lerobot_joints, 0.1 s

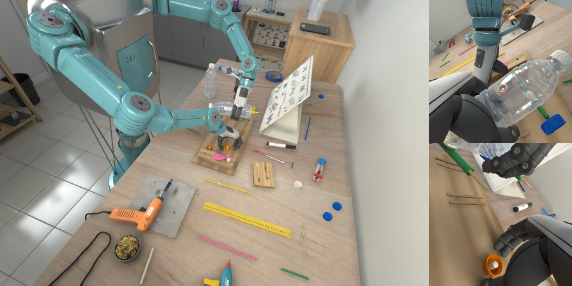R joints 70 16 -101 72 40 -37 49, 543 -17 774, 0 0 -100, 84 54 0, 46, tips 15 17 124, 24 78 125, 7 77 125. L joints 92 25 -117 68 -49 45 128, 521 107 863, -17 7 -98, -23 97 11, 22, tips 20 -28 123, 21 -66 125, 4 -63 124. Torso joints 327. Base. Camera 666 -668 1471, -19 67 -72, 94 34 7
{"right_j1.pos": 70.3, "right_j2.pos": 16.0, "right_j3.pos": -100.6, "right_j4.pos": 72.1, "right_j5.pos": 40.1, "right_j6.pos": -37.2, "right_j7.pos": 49.3, "right_grip.pos": 48, "right_thumb_x.pos": 15.1, "right_thumb_y.pos": 16.8, "right_thumb_z.pos": 124.4, "right_index_x.pos": 23.9, "right_index_y.pos": 77.7, "right_index_z.pos": 125.4, "right_middle_x.pos": 6.9, "right_middle_y.pos": 77.4, "right_middle_z.pos": 125.3, "left_j1.pos": 92.2, "left_j2.pos": 24.6, "left_j3.pos": -117.1, "left_j4.pos": 67.8, "left_j5.pos": -48.7, "left_j6.pos": 44.6, "left_j7.pos": 128.3, "left_grip.pos": 23, "left_thumb_x.pos": 20.5, "left_thumb_y.pos": -27.8, "left_thumb_z.pos": 122.9, "left_index_x.pos": 21.1, "left_index_y.pos": -65.9, "left_index_z.pos": 124.6, "left_middle_x.pos": 4.4, "left_middle_y.pos": -63.2, "left_middle_z.pos": 123.8, "t1.pos": 326.6, "forward.pos": 0.0, "left.pos": 0.0, "turn_left.pos": 0.0}

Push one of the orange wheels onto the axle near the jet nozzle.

{"right_j1.pos": 70.3, "right_j2.pos": 16.0, "right_j3.pos": -100.6, "right_j4.pos": 72.1, "right_j5.pos": 40.1, "right_j6.pos": -37.2, "right_j7.pos": 49.3, "right_grip.pos": 38, "right_thumb_x.pos": 15.1, "right_thumb_y.pos": 21.8, "right_thumb_z.pos": 124.4, "right_index_x.pos": 23.9, "right_index_y.pos": 72.7, "right_index_z.pos": 125.5, "right_middle_x.pos": 6.9, "right_middle_y.pos": 72.4, "right_middle_z.pos": 125.3, "left_j1.pos": 92.2, "left_j2.pos": 24.6, "left_j3.pos": -117.1, "left_j4.pos": 67.8, "left_j5.pos": -48.7, "left_j6.pos": 44.6, "left_j7.pos": 128.3, "left_grip.pos": 7, "left_thumb_x.pos": 21.7, "left_thumb_y.pos": -36.8, "left_thumb_z.pos": 120.8, "left_index_x.pos": 20.6, "left_index_y.pos": -56.4, "left_index_z.pos": 122.6, "left_middle_x.pos": 4.4, "left_middle_y.pos": -63.2, "left_middle_z.pos": 123.7, "t1.pos": 326.6, "forward.pos": 0.0, "left.pos": 0.0, "turn_left.pos": 0.0}
